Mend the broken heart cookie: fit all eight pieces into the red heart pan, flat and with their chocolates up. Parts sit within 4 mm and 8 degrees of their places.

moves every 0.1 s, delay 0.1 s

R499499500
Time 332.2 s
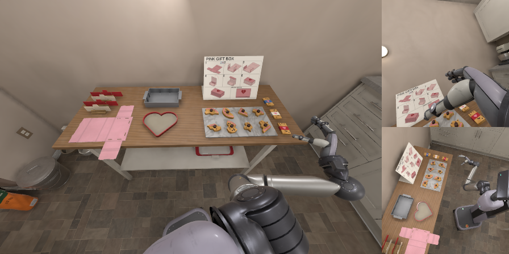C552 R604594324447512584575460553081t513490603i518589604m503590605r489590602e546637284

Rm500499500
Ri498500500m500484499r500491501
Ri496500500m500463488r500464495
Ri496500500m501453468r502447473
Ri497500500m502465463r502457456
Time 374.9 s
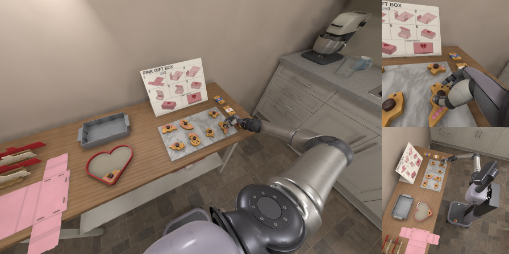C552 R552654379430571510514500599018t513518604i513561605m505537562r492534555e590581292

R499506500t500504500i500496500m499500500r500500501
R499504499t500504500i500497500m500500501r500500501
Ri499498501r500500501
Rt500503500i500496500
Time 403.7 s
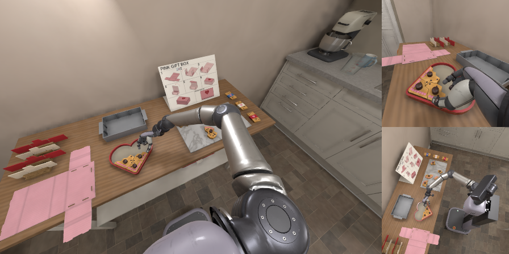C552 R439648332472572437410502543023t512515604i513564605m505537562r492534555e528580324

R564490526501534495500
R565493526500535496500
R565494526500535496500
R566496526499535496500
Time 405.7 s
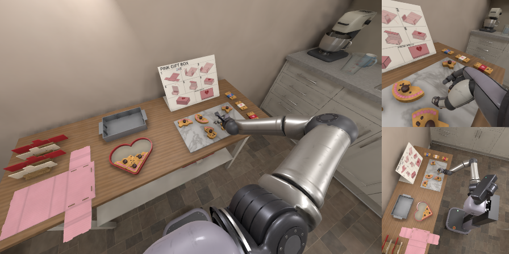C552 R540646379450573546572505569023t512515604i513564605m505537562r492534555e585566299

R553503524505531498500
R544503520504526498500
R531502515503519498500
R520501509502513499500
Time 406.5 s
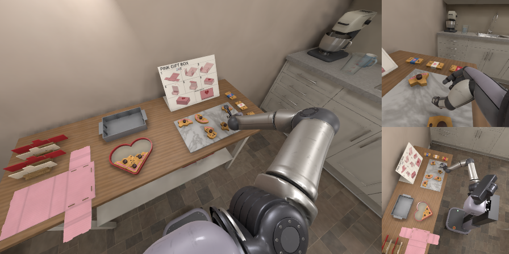C552 R562647389476571566594500535023t512515604i513564605m505537562r492534555e579567305

hold
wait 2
R494501493
R488503486
R481507477
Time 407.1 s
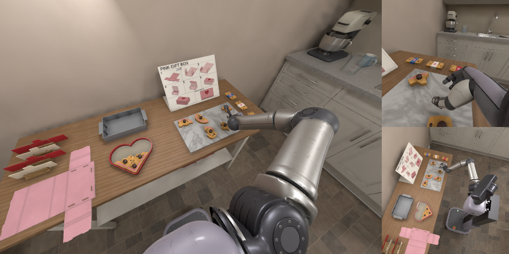C552 R562647389476571566594500535023t512515604i513564605m505537562r492534555e579567305

R477511472
R478516474
R482519480t500504500i500496500
R489519488500500500500
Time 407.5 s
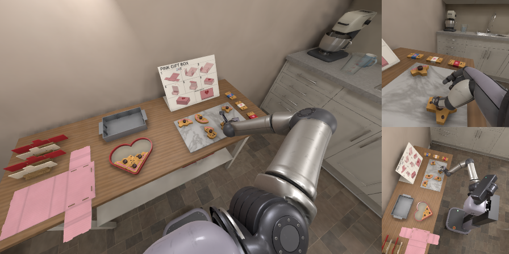C552 R555651381476571566594500535023t512515605i513564605m505537562r492534555e579567306

R494517494t500503500
R497513497t500503499i500496499
R499509499t501506499i501493499m500500498r500500498
R499505499t500504500i500496500m500500501r500500501
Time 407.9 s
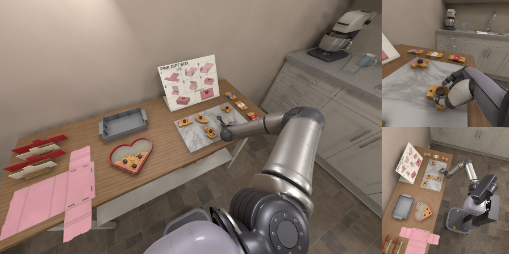C552 R553657379476571566594500534016t513519604i513559605m505536562r492534555e575569309

R500503499i500497501m500500501r500500501
Rt499502501i499497501
Rt500503500i500495500
Rt499504500i500493500
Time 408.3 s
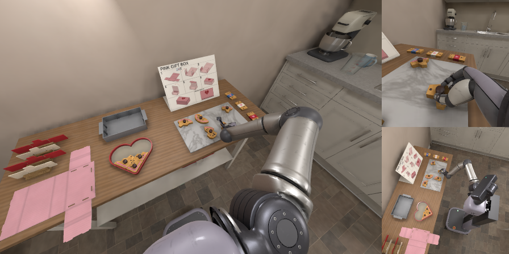C552 R553658379476571566594500534011t513523604i513556606m505536562r492534556e574570310

Rt499500500
Rt500505499i501495498m500500499r500500499
Rt500510497i501492496m500500497r500500497
R498498500i501492497
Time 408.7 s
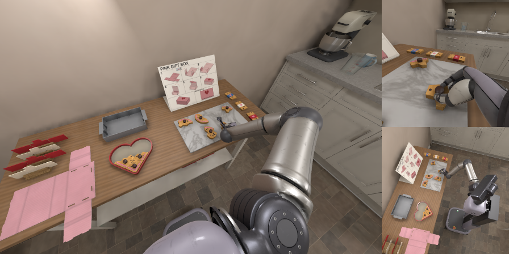C552 R553658379476571567594500534009t513523605i513552606m505536562r492534555e574570310

R499494500i501491498m500500497
R499488500t500508498i501492498m500500497r500500498
R499482499t500505499i501494498r500500498
R499477499m500500498
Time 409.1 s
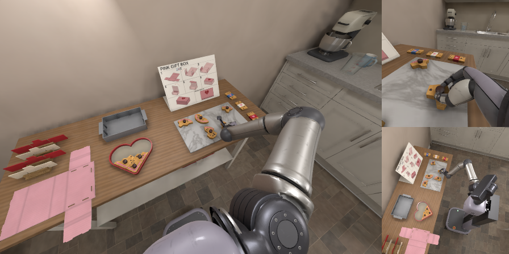C552 R553656379476571566594500534008t513524604i513552606m505537558r492534552e575569309

R499475499r500501499
R499479499t501506499i501495499e514497487
R500484499
hold
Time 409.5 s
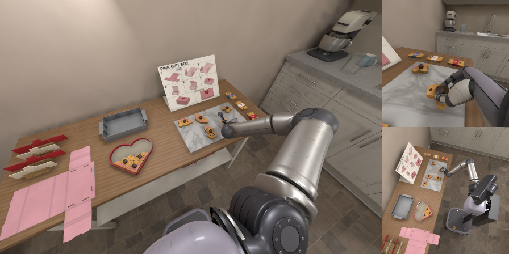C552 R553649378476571566594500534009t513524605i513553606m505537557r492535551e579567305

hold
hold
hold
R490498497499496501500
R480496494497492501500
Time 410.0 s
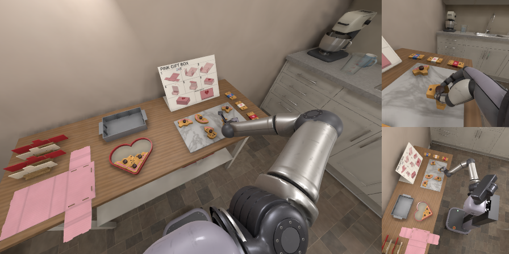C552 R553648378476571566594500534008t513524605i513553606m505537557r492535551e581567304

R466495489495485502500
R454493485493479502500
R442493482491473503500
R434493480490469502500
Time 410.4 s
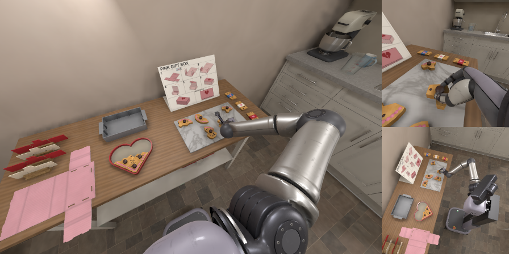C552 R547647376469573561590503543008t513524605i513553606m505537557r492535551e581566303

R429494478490467501500
R426494478490466501500
R425495477491465500500i500493498
R424496477492465499500t502507498i501492498e468482519
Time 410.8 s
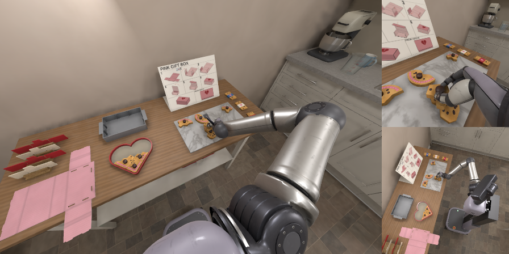C552 R526645370450577540571510569008t513524605i513553606m505537557r492535551e577561306

R424497477494465499500t501508498m500500499r500500499e464485520
R424497477496465499500t501509498i501491498m500501498r500501498
R424498477498465500500
R424499476499465500500i501491497m500501498r500501498
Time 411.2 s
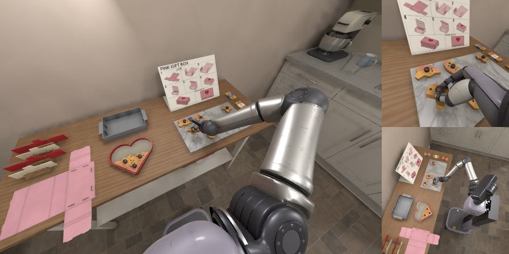C552 R502644362441580512541516590008t514524605i513553606m505537556r492535550e566555312

R423499476501466501500
R423499476502466502500
R423500476503466504500
R423500476504465506500
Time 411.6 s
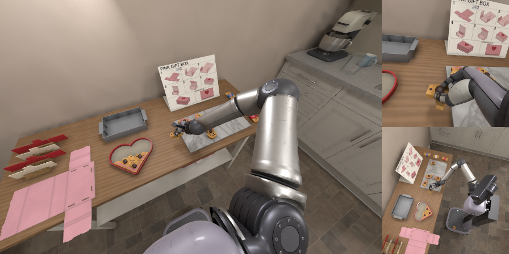C552 R475644353441580487500517599009t514524605i513552605m505538554r492536548e551554318

R423501476504466508500
R424502476504466509500
R424504476503466510500
R426506477503467511500
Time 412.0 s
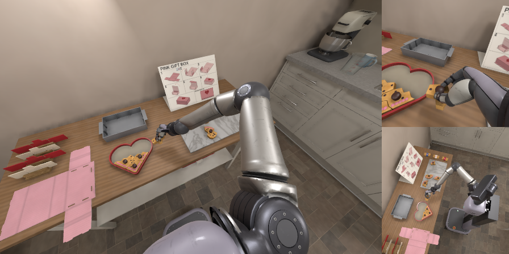C552 R454644346444577470467512593009t514524605i513552605m505538554r492536548e538560322

R435508480502471511500
R446510484502476510500
R463510489501483507500
R477510493501489505500
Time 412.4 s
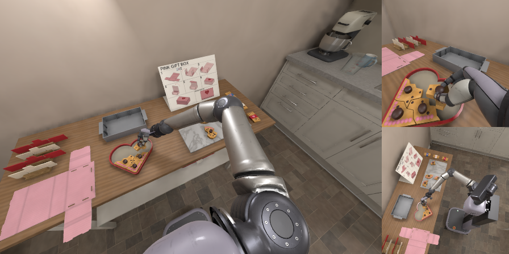C552 R429647338451572451433504574009t514524605i513552605m505538554r492536548e526574324

R489506496500494503500
Rt500507498i501494498
R498501499t500505499i501495499m500499501r500499501
Rm500499502r500499502
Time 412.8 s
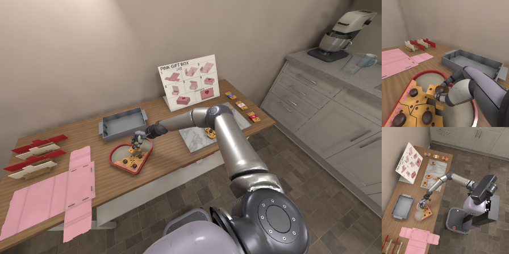C552 R424649336453570447426501567009t514524605i513552605m505538554r492536548e522581323

hold
Rm500500502r500500502
R500499499
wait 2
R500502499501499500500
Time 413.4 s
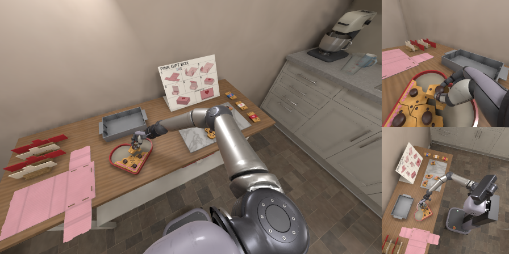C552 R424650336453570447426501567009t513524605i513553606m505537557r492535550e522581323

R500506499501498500500
R500510499
R500512499
R500512499
